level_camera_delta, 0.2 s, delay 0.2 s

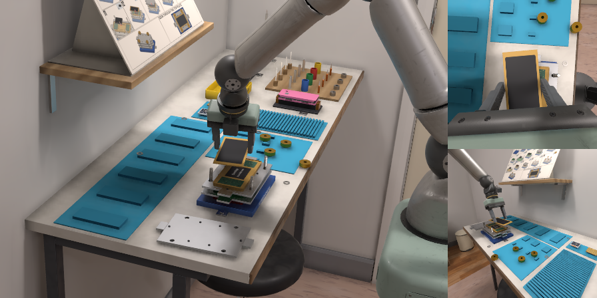R 60 735 1560, 7 92 38, 98 0 -18, 67. Camera 839, 2 43 90, 100 -5 0

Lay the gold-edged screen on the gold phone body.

R513522469499517500494
